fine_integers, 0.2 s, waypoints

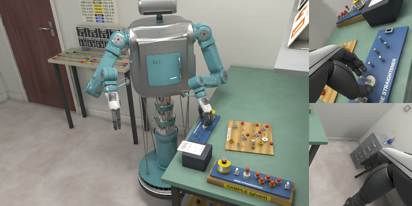R 492 -283 1021, 0 0 -100, 100 0 0, 96, tips 15 -12 123, 21 106 124, 4 106 125. L 375 176 868, 0 -1 -100, -93 -37 0, 31, tips 15 -23 124, 24 -68 126, 7 -70 125. Base. Camera 1696 -190 1778, -87 6 -49, 12 99 -7
49156,-28295,102081,22208,22218,2,9600,1501,-1200,12308,2122,10562,12426,403,10631,12533,37531,17590,86756,25964,-17573,9,3098,1527,-2298,12428,2443,-6821,12553,670,-6970,12542,0,0,0

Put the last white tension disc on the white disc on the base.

49167,-28277,102066,22208,22218,2,9600,1500,-1198,12309,2123,10560,12426,403,10630,12534,38604,19163,90928,26456,-16961,-60,3275,1551,-2327,12444,2443,-7069,12553,667,-7000,12539,3,6,-4
